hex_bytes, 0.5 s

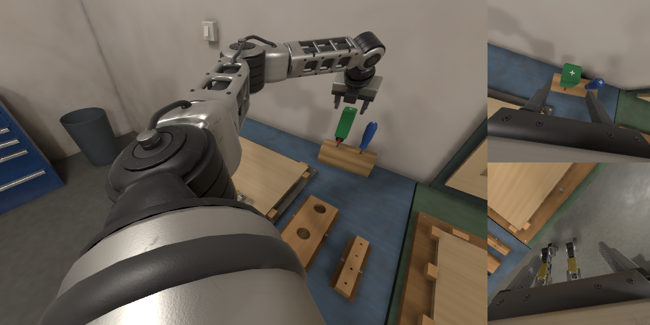R 363 256 -138, 0 100 0, 31 0 -95, 110. L 340 256 599, 31 83 46, 83 0 -56, 66. Base. Head 72 39. Camera 1305, 0 63 78, 100 0 0

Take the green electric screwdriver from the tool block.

80080080080080080000083781581181C81D8065FA800800800800800
